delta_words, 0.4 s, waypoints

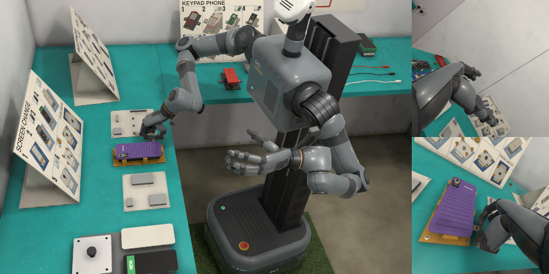R -123 1139 1202, 4 100 -6, -98 5 18, 0, tips 17 33 108, 25 56 109, 6 44 68, -13 41 61. L 155 784 825, -86 -10 50, 50 1 87, 96, tips 17 13 122, 29 -106 124, 6 -107 125, -18 -107 121. Base. Camera 1164, 5 68 73, 100 -7 0

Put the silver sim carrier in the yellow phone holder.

R near 5 close 1t500502499i500497499m500500500r500500500 B500500500
